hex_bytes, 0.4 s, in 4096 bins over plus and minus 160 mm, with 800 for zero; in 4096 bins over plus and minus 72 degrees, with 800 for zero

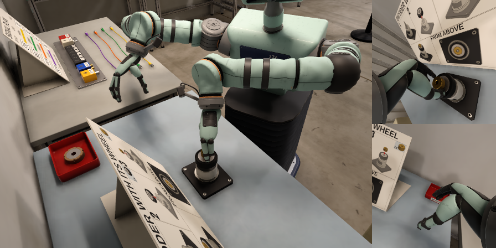R -187 443 657, 18 91 -37, -89 -1 -45, 70, tips 13 -2 105, 18 81 106, 4 81 106. L 22 514 481, 0 100 0, 3 0 100, 22, tips 12 -15 105, 12 -64 106, 5 -37 62. Base. Camera 619, -4 65 76, 100 6 0

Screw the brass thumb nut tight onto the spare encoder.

7FC80280080080080021380080080080080080080080080080A8017F880780B594B9B800800800800800800800800800800800800
